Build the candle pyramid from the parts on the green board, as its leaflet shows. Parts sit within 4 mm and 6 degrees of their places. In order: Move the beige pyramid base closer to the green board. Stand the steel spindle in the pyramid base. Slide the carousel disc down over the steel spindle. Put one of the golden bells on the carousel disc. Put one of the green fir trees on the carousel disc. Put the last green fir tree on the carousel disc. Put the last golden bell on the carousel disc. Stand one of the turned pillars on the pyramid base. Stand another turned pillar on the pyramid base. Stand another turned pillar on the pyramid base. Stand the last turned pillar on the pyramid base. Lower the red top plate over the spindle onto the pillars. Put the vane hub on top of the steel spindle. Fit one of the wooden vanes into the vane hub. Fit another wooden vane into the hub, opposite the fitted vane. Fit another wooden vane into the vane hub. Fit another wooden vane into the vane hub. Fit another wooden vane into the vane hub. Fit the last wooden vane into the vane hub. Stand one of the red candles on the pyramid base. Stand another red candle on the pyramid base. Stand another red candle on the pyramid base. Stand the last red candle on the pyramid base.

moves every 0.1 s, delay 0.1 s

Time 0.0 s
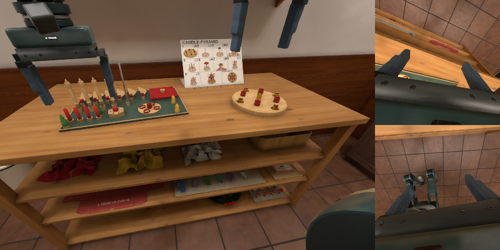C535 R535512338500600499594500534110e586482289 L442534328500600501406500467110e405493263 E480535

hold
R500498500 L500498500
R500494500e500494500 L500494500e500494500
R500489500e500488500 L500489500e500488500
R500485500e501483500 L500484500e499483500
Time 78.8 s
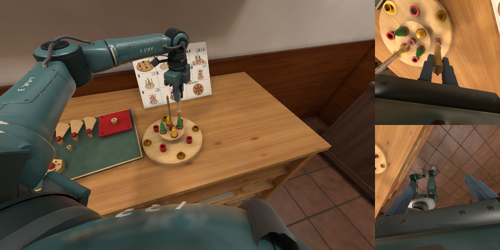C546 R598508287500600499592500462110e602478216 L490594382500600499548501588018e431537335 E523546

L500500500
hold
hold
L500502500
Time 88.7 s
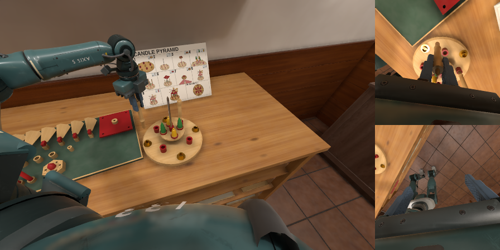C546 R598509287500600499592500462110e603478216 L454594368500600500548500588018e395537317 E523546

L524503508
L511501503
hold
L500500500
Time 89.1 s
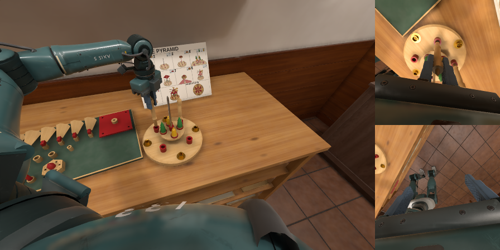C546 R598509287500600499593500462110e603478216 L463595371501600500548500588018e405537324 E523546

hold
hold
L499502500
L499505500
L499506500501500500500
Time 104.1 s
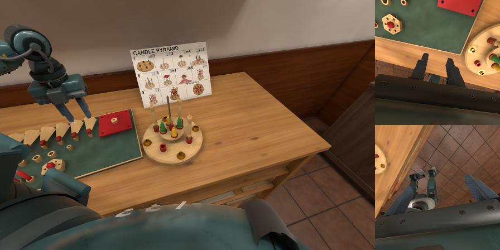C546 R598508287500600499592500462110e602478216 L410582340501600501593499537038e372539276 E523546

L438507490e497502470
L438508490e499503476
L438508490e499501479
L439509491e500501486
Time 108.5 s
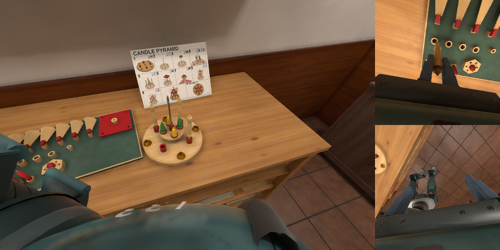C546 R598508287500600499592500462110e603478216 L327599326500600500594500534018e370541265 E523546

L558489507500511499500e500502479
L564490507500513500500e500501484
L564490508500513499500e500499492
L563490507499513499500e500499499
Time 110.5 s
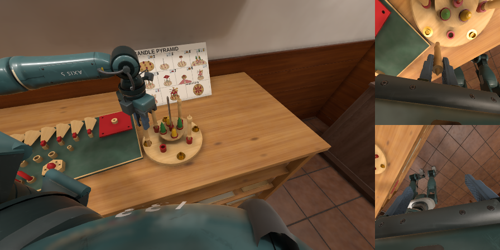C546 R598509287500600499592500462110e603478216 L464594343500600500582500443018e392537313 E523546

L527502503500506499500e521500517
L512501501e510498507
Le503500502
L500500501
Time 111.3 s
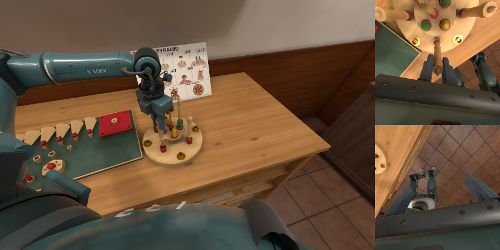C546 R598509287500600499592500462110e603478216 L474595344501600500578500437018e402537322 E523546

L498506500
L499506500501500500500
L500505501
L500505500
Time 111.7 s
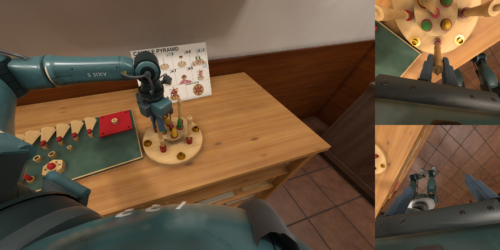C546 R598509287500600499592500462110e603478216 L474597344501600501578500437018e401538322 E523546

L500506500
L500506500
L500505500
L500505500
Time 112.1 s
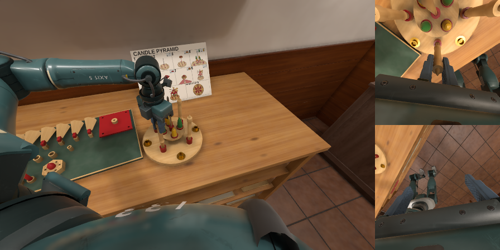C546 R598509287500600499592500462110e603478216 L474600344500600501578500437018e401539322 E523546

L500506500
L500506500
L500505500
L500505500
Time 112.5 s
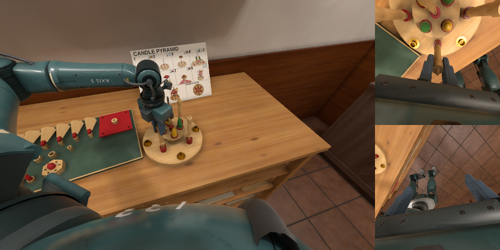C546 R598509287500600499592500462110e603478216 L474602344500600501578500437018e402539322 E523546

L500504500
L500502500
hold
hold
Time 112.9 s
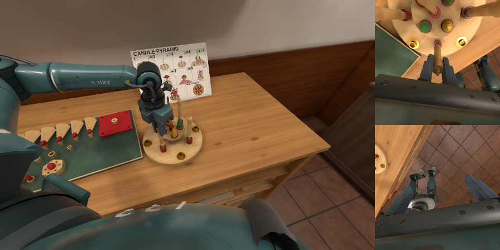C546 R598509287500600499592500462110e603478216 L474603344500600501578500437018e402540322 E523546

L500501500500500500516
hold
hold
hold
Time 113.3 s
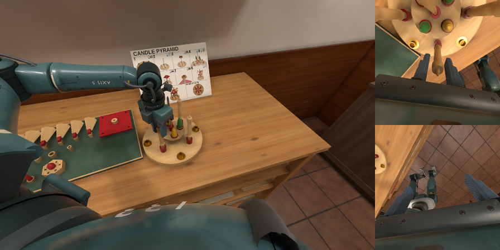C546 R598509287500600499592500462110e603478216 L474604344500600501578500437034e402540322 E523546

L500498500
L500491500
L500482500
L500473500
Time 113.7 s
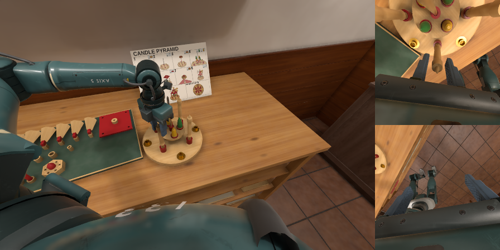C546 R598509287500600499592500462110e603478216 L474601344500600501578500438034e402539322 E523546

L499469501
L493469505
L485477510500501501500
L471498519499502500500e484498487
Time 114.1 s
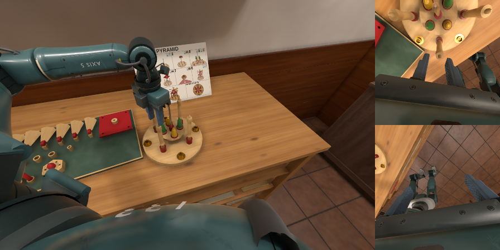C546 R598509287500600499592500462110e603478216 L471588346500600501578500437034e400536321 E523546

L459518527499502500510e480504483
L453528530500502500500e480508482
L455530529500503500500e485508485
L455530530e489506489
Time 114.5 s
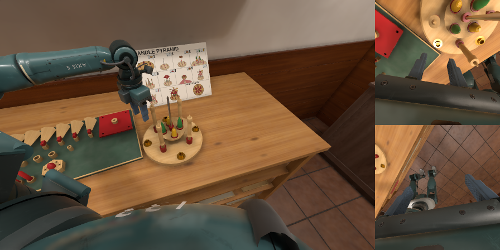C546 R598509287500600499592500462110e603478216 L454595357500600500576500435044e393537314 E523546

L455530529500502500500
L456529529501503500500
L455530529501503501500
L455530529500502501500
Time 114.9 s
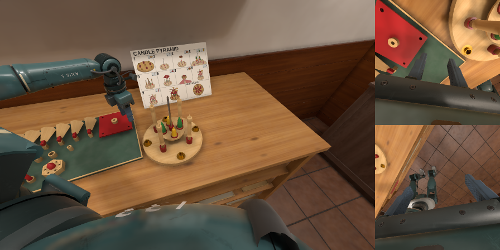C546 R598508287500600499592500462110e603478216 L434608370500600500573500432044e389540311 E523546

L456530529500502500500
L458528528501502500500
L463524525501502500500
L474518519501502500500
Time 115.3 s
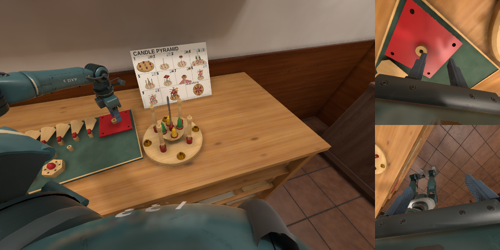C546 R598508287500600499592500462110e603478216 L414621383500600499571500430044e392544313 E523546

L485511512
L493505506
hold
hold
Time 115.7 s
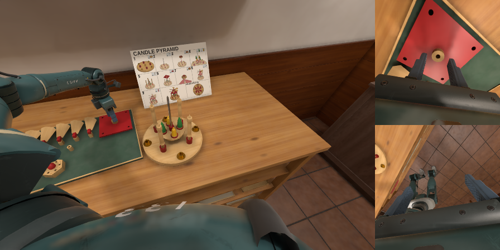C546 R598508287500600499592500462110e603478216 L408625387500600500570500429044e396546316 E523546

hold
L501507500
L501513500
L501515500
L500512500500501500500
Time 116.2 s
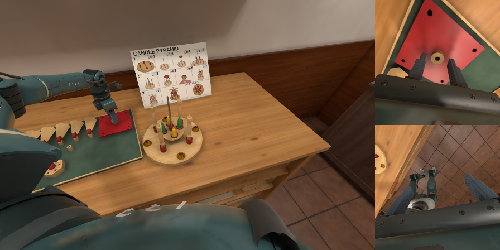C546 R598508287500600499592500462110e603478216 L408628387500600500570500429044e397548317 E523546

L500507500
hold
L500500500
L500500500500500500472
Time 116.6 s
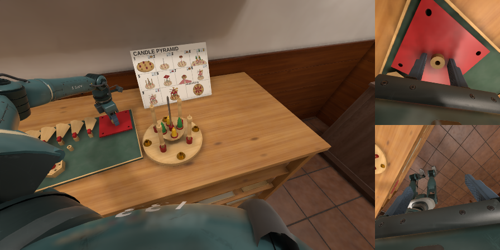C546 R598508287500600499592500462110e603478216 L408632387500600500570500428044e398549318 E523546

hold
hold
hold
hold
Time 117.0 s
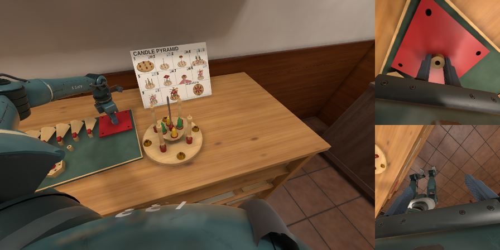C546 R598508287500600499592500462110e603478216 L408632387500600500570500428025e398549318 E523546

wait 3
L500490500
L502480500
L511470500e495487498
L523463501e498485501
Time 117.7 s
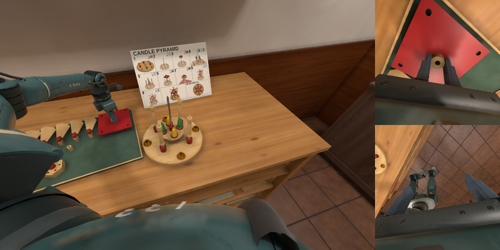C546 R598508287500600499592500462110e603478216 L408628387500600500570500428025e396547317 E523546

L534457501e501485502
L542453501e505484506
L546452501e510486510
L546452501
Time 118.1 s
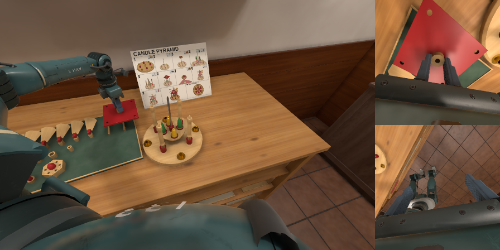C546 R598509287500600499592500462110e603478216 L423609387500600500570500428026e397541318 E523546

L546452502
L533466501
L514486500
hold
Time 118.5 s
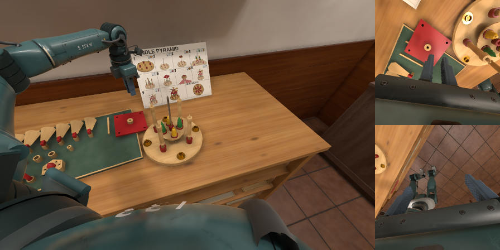C546 R598508287500600499592500462110e602478216 L441589388500600500569500428016e403535323 E523546

hold
L496512500500500501528
L491526500499500502500
L484542499499500503500
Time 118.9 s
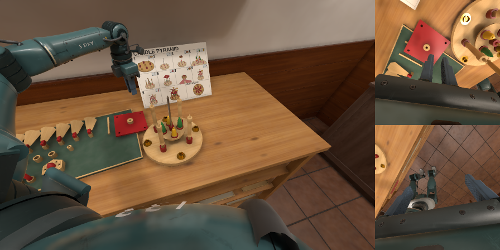C546 R598508287500600499592500462110e603478216 L441591388499600500570501428021e403535323 E523546

L480554499499499504500
L478558499499499504500
L479555500499500503500
L484543500499500503500
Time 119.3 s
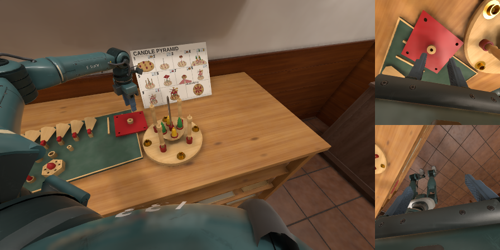C546 R598508287500600499592500462110e603478216 L433612388494600498570503429044e403542323 E523546

L490527500
L495512500
hold
L500500500
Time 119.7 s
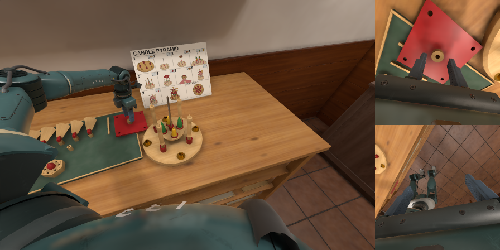C546 R598508287500600499592500462110e603478216 L428626388491600497570504429044e405547323 E523546

hold
L500501500
L500507499
L499513499
L499514499
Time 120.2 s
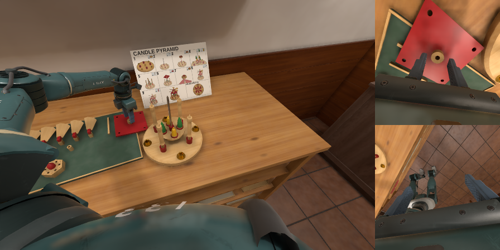C546 R598508287500600499592500462110e603478216 L428628387491600497570504429044e405548323 E523546

L499512499
L499507500
hold
hold
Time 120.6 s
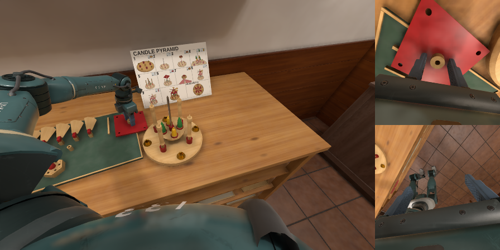C546 R598508287500600499592500462110e603478216 L427632387491600497570504429044e406550324 E523546

L500500500500500500472
hold
hold
hold
hold
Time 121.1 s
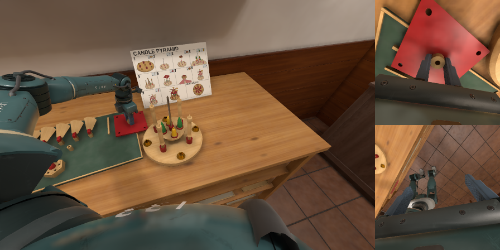C546 R598508287500600499592500462110e603478216 L427632387491600497570504429025e406550324 E523546

hold
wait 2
L500491500
L500480500
L500468500
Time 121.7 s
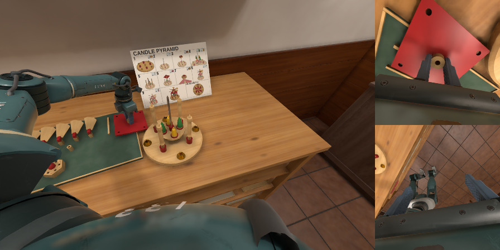C546 R598508287500600499592500462110e603478216 L427630387491600497570504429025e405549323 E523546

L501459500
L501449501e491479495
L505443501500500499500e493478496
L517444501501500498500e499482500
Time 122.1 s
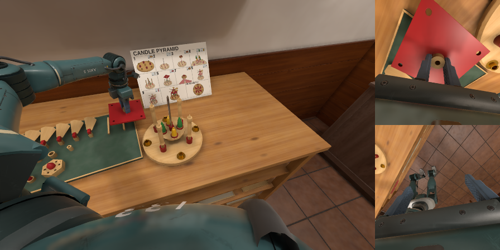C546 R598508287500600499592500462110e603478216 L428610387492600498570504429025e402542322 E523546

L532449501501500497500e507484505
L540454502501501497500
L543456502501501497500
L542459502501500497500
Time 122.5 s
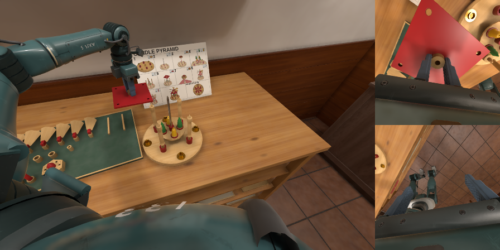C546 R598509287500600499592500462110e603478216 L442588388496600500570502428025e403535323 E523546

L537463501501500497500
L529471501
L518481501500500498500
L509491501500500499500
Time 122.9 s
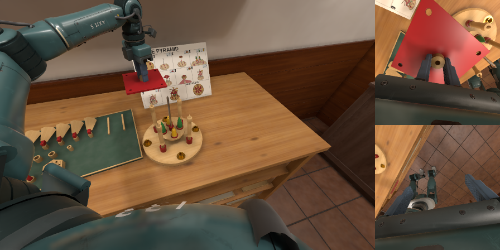C546 R598509287500600499592500462110e603478216 L456573388499600500570501428025e411530328 E523546

hold
hold
hold
L508500491
L517500481
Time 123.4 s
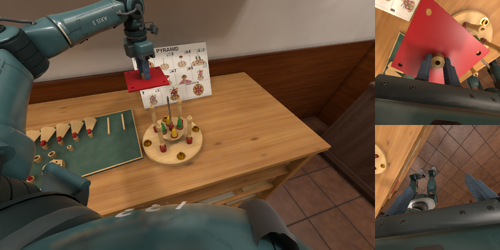C546 R598509287500600499592500462110e603478216 L458572388500600501570500428025e413529328 E523546

L524499474
L528499470
L530500468
L530500468e503497501
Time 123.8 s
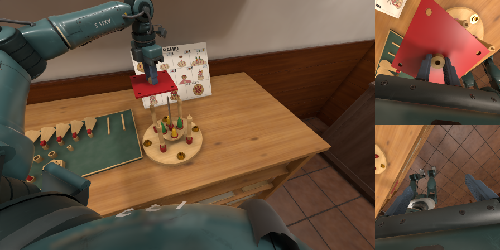C546 R598509287500600499592500462110e603478216 L468572378500600501570501428025e412529328 E523546

L527500471e504495501
L521501476
L513506486499501500500
L505510495
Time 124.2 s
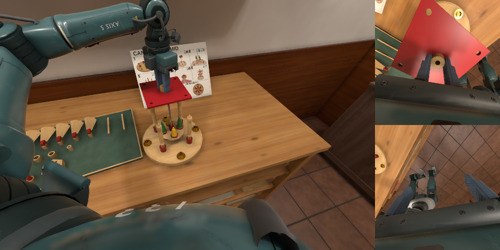C546 R598508287500600499592500462110e603478216 L479572365500600501570501428025e414527328 E523546

L501512498
L501513499
L502513498
L502514497
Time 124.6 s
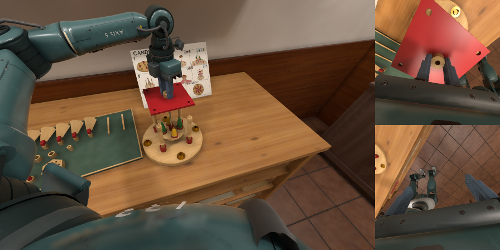C546 R598508287500600499592500462110e603478216 L481577364500600500569500428025e414529329 E523546

L501517498
L501518499
L501516500
L500513500
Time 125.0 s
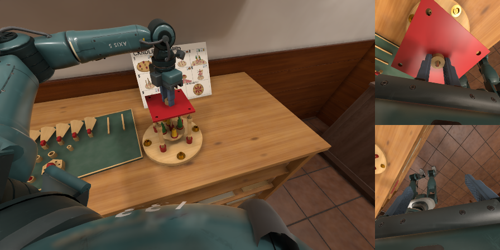C546 R598508287500600499592500462110e603478216 L482585363500600500569500428025e414532329 E523546

L500511500
L500510500
L500508500
L500507500
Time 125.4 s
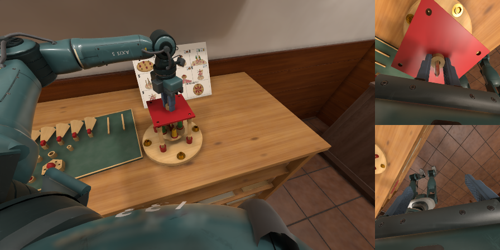C546 R598508287500600499592500462110e603478216 L482590363500600500569500428025e414534329 E523546

L500505500
hold
L499500500500500500500
hold
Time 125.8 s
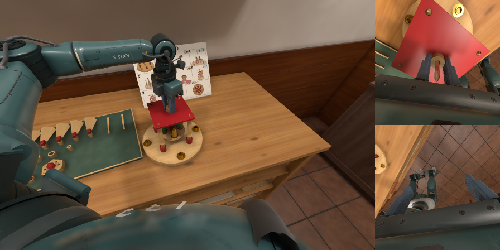C546 R598508287500600499592500462110e603478216 L482592363500600501569500428025e414535329 E523546

hold
L500501500500500500515
hold
hold
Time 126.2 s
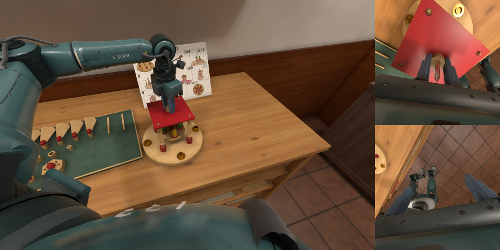C546 R598508287500600499592500462110e603478216 L481592363500600501569500428026e414535329 E523546

hold
L500499500
L500489500
L501477500
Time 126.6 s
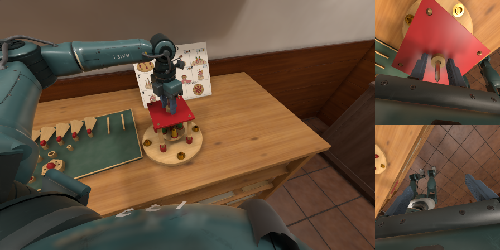C546 R598508287500600499592500462110e603478216 L481592363500600501569500428040e414535329 E523546

L501467500
L497465499
L483478494500502500500
L466497489500504500500e470498483
